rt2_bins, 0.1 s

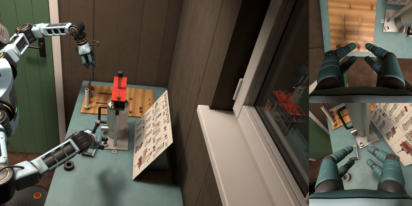R 448 -201 975, 40 69 -60, 77 -61 -18, 31, tips 19 -24 131, 19 23 131, -19 23 131, -19 -23 131. L 506 320 1067, 33 -9 -94, -26 -97 0, 20, tips 19 18 131, 19 -18 131, -19 -18 131, -19 18 131. Base. Camera 263 -1161 1870, 34 75 -57, 94 -33 13

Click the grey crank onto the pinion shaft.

0 128 132 121 119 140 106 178 128 128 128 128 128 128 128 128 128 128 128 128 128 128 128 128 128 128 208 128 128 128 128 128 128 128 128 128 128 128 128 128 128 128
